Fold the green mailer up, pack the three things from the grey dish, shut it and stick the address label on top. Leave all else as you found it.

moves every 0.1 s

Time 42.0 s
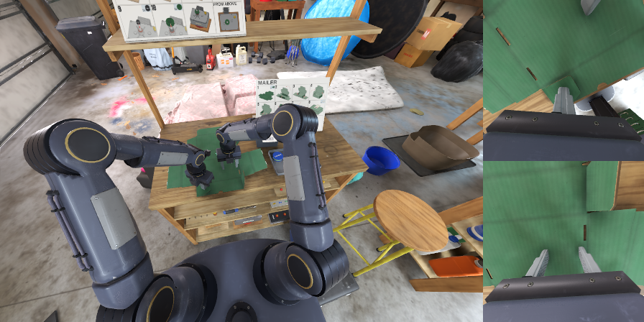C551 R488670375500600500598500520059e536566333 L459668343501600500589499455000e430553298 E488552

L502499482497518498500
L501498483497519498500
L501496485497519498500
L501496484496519498500
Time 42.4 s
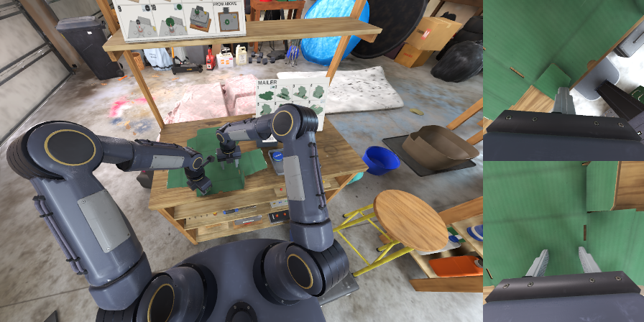C551 R487670375500600500598500520059e536566333 L460667335503600495573494432000e425552296 E488552

L500495485497518498500
L498495485497518498500
L496494487497519498500
L494494489497519498500
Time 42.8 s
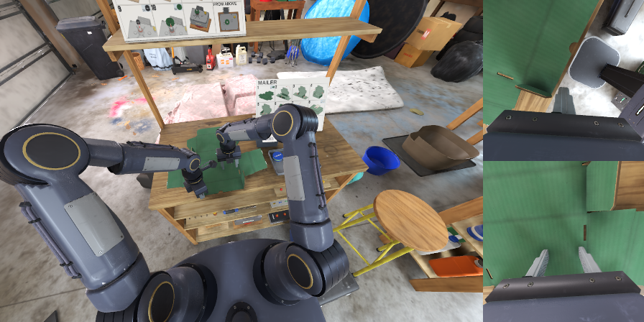C551 R487670375500600500598500520059e536566333 L459665329504599490551489415000e421552293 E488552

L491494492497519498500
L488494495497519498500
L487494497497518498500
L487495497497517498500
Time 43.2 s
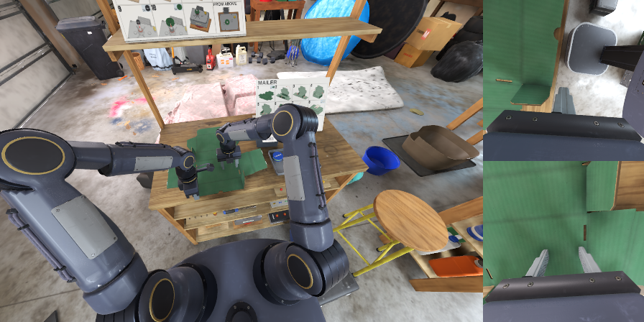C551 R488670375500600500598500520059e536566333 L454662327504599484526484405000e416552291 E488552

L491497498498511498500
hold
hold
hold
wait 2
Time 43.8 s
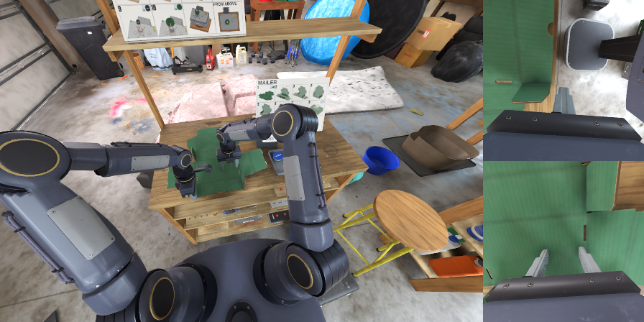C551 R488670375500600500598500520059e536566333 L452662327504598483519483403000e414553290 E488552

hold
L501501500
hold
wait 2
L499502504
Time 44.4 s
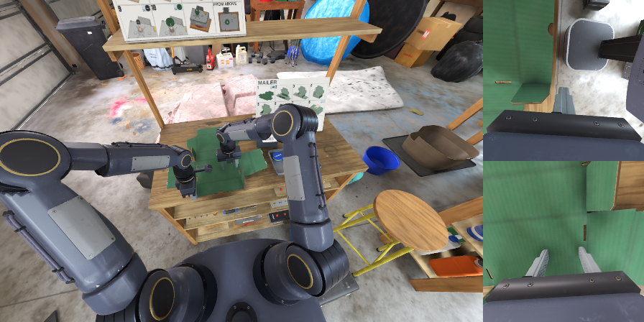C551 R488670375500600500598500520059e536566333 L452662327504598483519483403000e414553290 E488552

L498505508e497507507
L498504510e497507507
L498500509e499504505
L498494509
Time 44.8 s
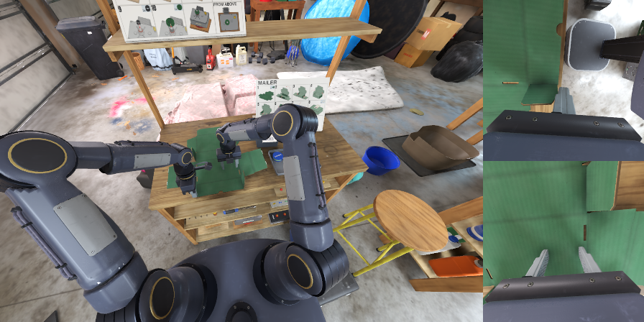C551 R488670375500600500598500520059e536567333 L451663331504598483519482403000e414555292 E488552

L499489507
L499486508
L499487510
L498487512
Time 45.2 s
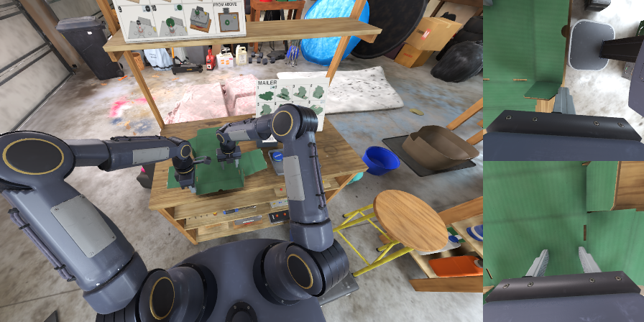C551 R488670375500600500598500520059e536567333 L451658334504598482519482404000e414554292 E488552

L498488514
L497489515
L497491516
L497493517
